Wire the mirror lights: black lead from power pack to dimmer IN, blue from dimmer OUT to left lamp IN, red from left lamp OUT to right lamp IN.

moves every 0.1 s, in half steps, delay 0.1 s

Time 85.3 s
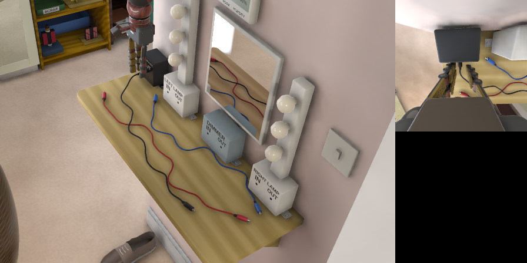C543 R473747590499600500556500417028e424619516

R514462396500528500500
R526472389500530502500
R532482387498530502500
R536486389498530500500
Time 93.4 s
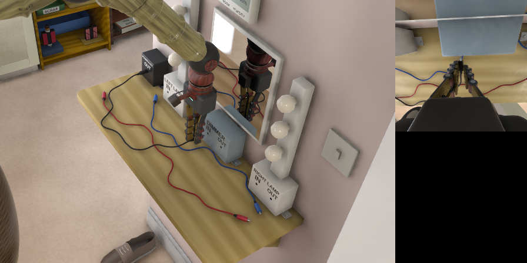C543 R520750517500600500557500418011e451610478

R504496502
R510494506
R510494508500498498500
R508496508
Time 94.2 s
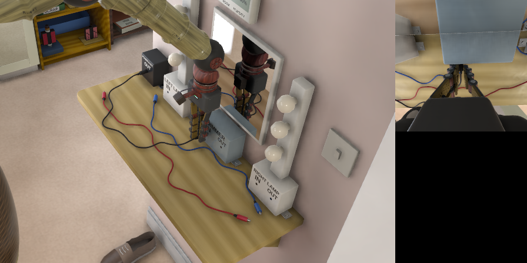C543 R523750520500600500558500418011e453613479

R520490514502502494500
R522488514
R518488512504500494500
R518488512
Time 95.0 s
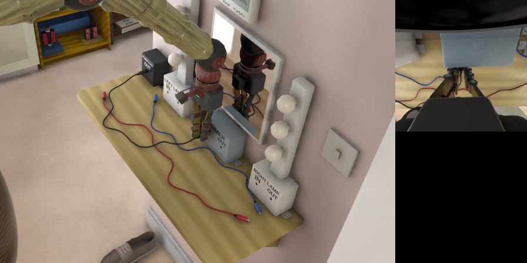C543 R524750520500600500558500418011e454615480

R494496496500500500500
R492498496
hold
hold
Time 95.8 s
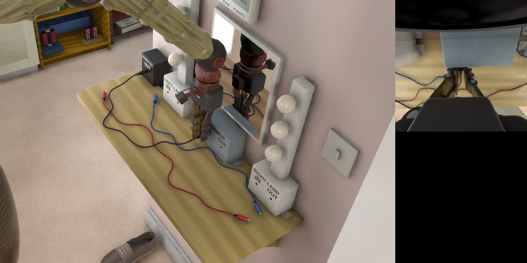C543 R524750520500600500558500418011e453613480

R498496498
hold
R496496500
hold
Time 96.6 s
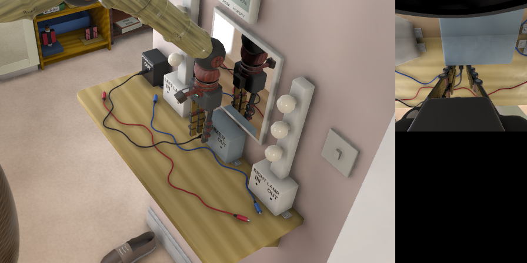C543 R524749520500600500558500418028e453612479

R428448501496474496517
R412452526496466496500
R407466548494462496500
R411480568494462496500
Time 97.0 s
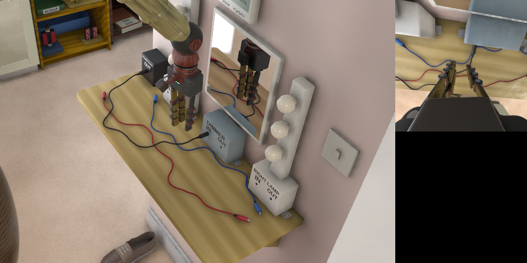C543 R508739523503600498573497432029e443600480

R420486582496462496500
R428492587496462496500
R434496591498462494500
R442500595498462494500
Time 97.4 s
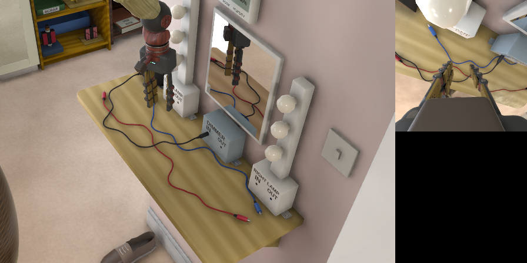C543 R492737541508600496589491455045e431596489

R452504597498462496500
R468514595500462498500
R482524582502464500500
R497526554502472500500
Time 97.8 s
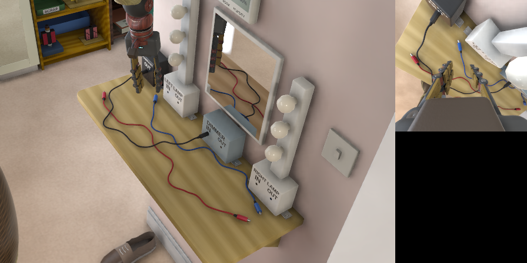C543 R483739559512599497597488479045e425600500

R506522524502480500500
R506510502
R504498496
R500494496502500500500
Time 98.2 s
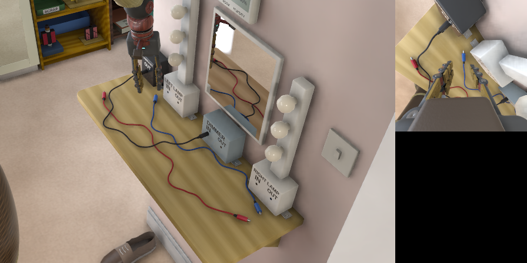C543 R483744567512599499599488494045e426606505

hold
R502498498500500500477
R504504500
R504510500
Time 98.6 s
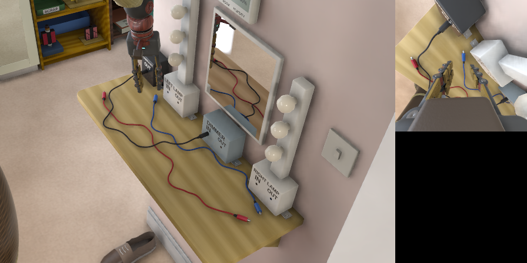C543 R483744567512599499599488495045e426606505

R506520500
R510526500
R512530502
R512528502502498500500
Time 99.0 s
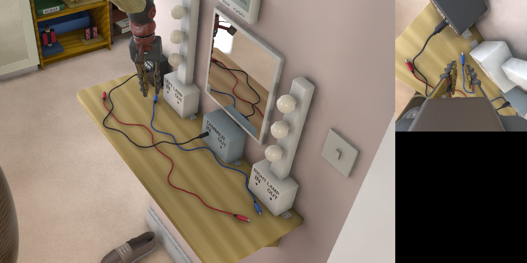C543 R485749568512599499599488494023e427610506

R510528500
R508524500
R504522500
R502518498
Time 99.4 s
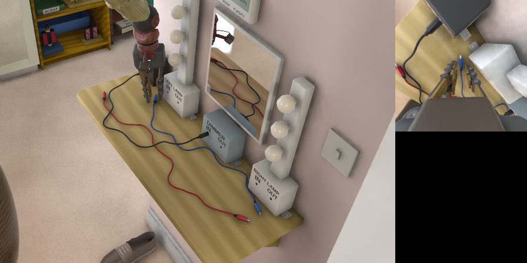C543 R487755569511599500599489495022e430615508

R500514496
R502508498
hold
hold
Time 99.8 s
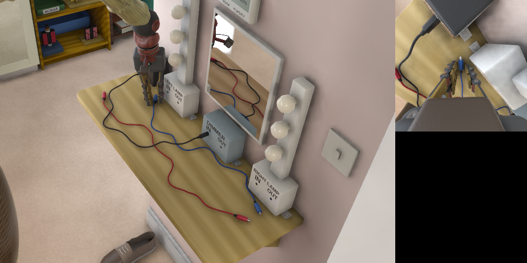C543 R487759569512599500599488495022e431618508

hold
R500502498500500498478
hold
hold
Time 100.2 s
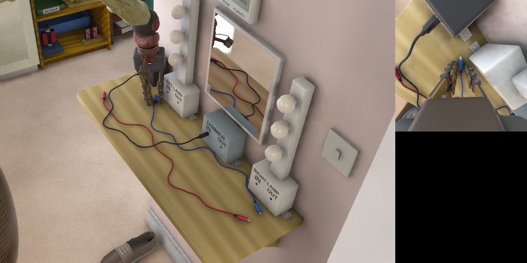C543 R487759569512599499599488495022e431619509

R500502498502500500500
hold
hold
hold
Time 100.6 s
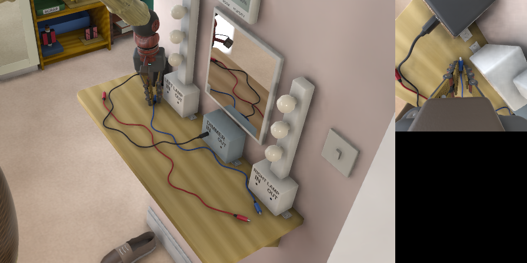C543 R487759569512599499599488495012e431619509

hold
hold
R498496494
R498492494500502500500
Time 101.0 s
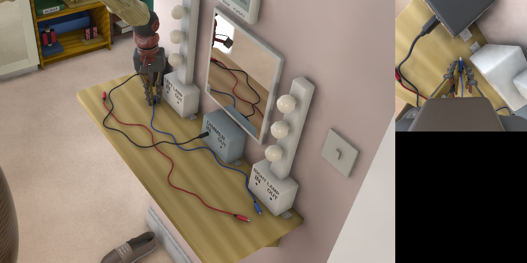C543 R487759569512599500599488495011e431618509

R494484494500510500500
R492474494500518500500
R488464492500526496500
R484460488498532494500
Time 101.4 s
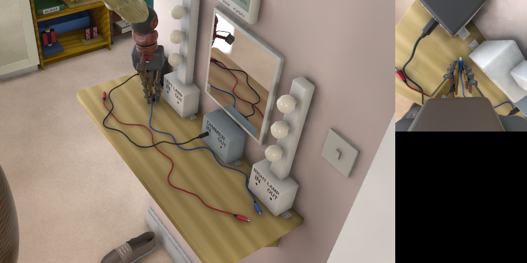C543 R486756568512599499598488486011e430616508

R482458486496534488500
R482458482494534484500
R478466476494534482500
R479478468492536482500
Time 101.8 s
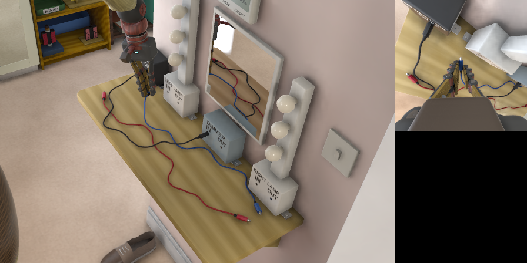C543 R482747565521597492590478463011e424609507

R491502470490536484500
R510516482490534484500
R524520496490534486500
R530510509490534488500
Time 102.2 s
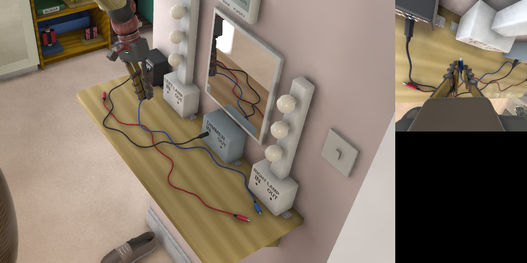C543 R482749561529593478574464443011e420611510

R526500513494534494500
R518498510498532498500
R512496504502526500500
R508496500502518500500
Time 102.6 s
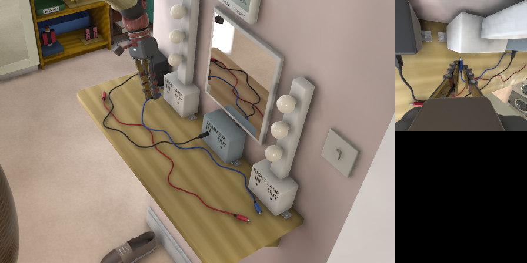C543 R487750564525591467557459429011e423621515

R502496498502510500500
R500496498
hold
hold
hold
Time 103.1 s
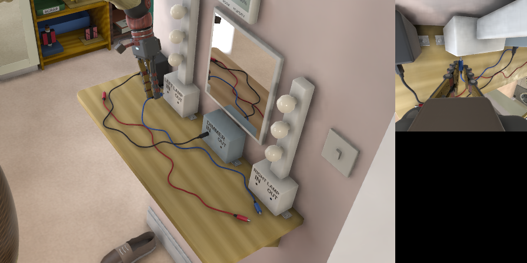C543 R488750564523591467552459425011e424623516

hold
R504496494
hold
R502498494
hold
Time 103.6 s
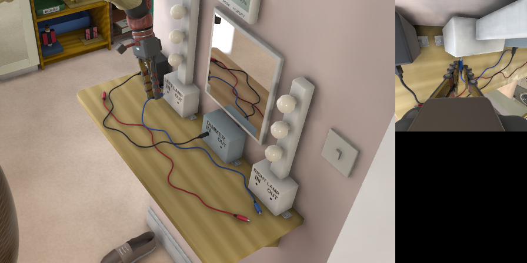C543 R488750564523591467552460425011e425623516

hold
R504494502
R510494506
R512494506
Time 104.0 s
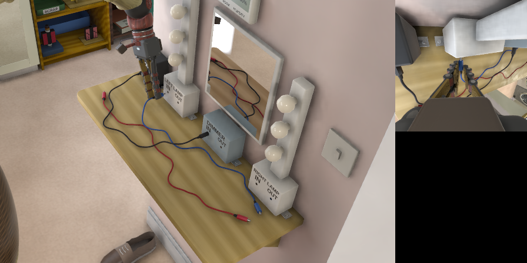C543 R489750564523591467552459425011e425624516

R512496504500500498500
R512496506
R514494508502500498500
R516492510504498498500
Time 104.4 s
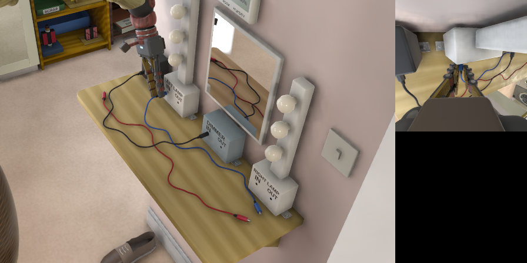C543 R491750566523591466552459425011e426626517

R518492510
R518490510
R520490512504498496500
hold
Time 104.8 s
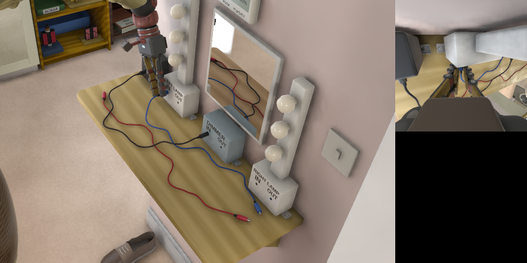C543 R492750567523591466552459425011e427628517

R516490510
hold
R516490510506498494500
hold
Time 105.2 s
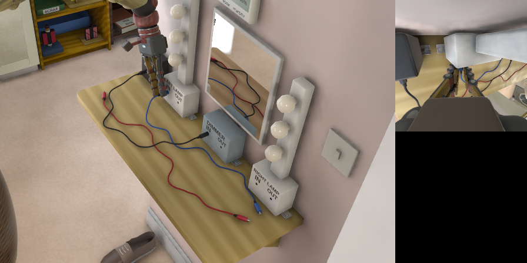C543 R492750567523591466552459425011e427629518

hold
R506494502502500498500
R498496496500500500500
R494498492
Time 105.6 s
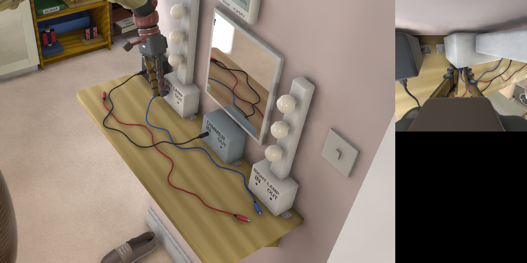C543 R492750567523591466552459425011e427629517

R494498490500500500500
hold
R494498492
hold
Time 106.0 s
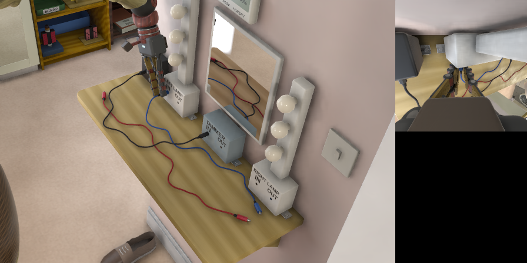C543 R492750567524591466552459425011e427627517

hold
R498496494500500500500
R500496498500500500516
hold
R498496496
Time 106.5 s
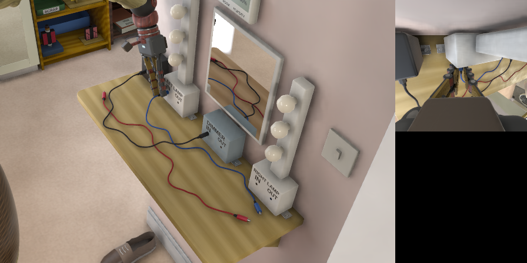C543 R492750567524591466552459425011e426627517

hold
hold
hold
R500496496
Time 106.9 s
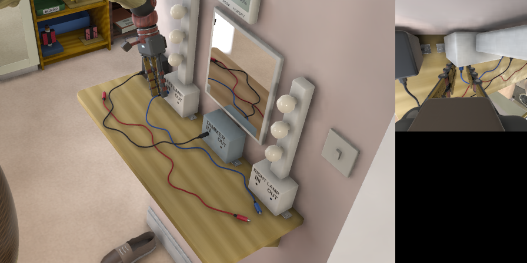C543 R492749567524591466552459425027e426627517

R490490492
R478480484500502500500
R461466467500512500500
R453458447500520500500
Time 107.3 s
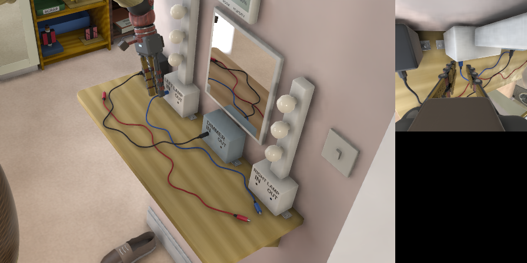C543 R489747565523591466551459425027e425624516

R462460419500526500500
R480466398502528502500
R502474388506528504500
R520480386512530506500
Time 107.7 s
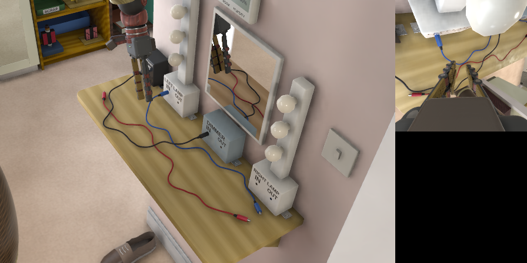C543 R482741551518591464538459417027e423610509

R532486389518530508500
R542490393522528508500
R550492397524528508500
R556494401524528506500
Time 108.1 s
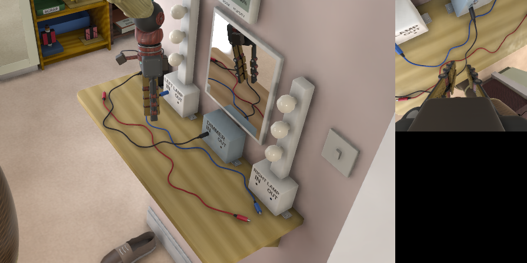C543 R488738528507596473521473406027e429598492

R564496407524528504500
R568500411524528502500
R574502416524528500500
R580502422526528497500
